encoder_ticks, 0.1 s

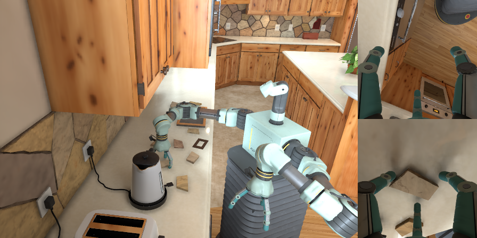R joints 89 46 -82 95 -132 120 13, 526 -269 23, 1 0 -100, -100 9 -1, 100, tips 0 -59 147, 50 29 147, -50 29 147. L joints 101 66 -68 131 -130 141 -143, 364 320 147, 17 5 -98, -89 -42 -18, 142, tips 0 82 147, 71 -41 147, -71 -41 147. Torso joints 318. Base. Camera 901 911 891, -33 -83 -44, -93 37 1
3057,2569,1120,3130,549,3414,2201,100,0,-59,147,50,29,147,-50,29,147,3201,2803,1273,3543,568,3652,426,142,0,82,147,71,-41,147,-71,-41,147,318,0,0,2048

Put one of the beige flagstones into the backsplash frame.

3051,2567,1116,3125,549,3411,2199,94,0,-57,147,46,26,147,-46,27,147,3201,2804,1274,3544,569,3652,426,142,0,82,147,71,-41,147,-71,-41,147,318,0,0,2048
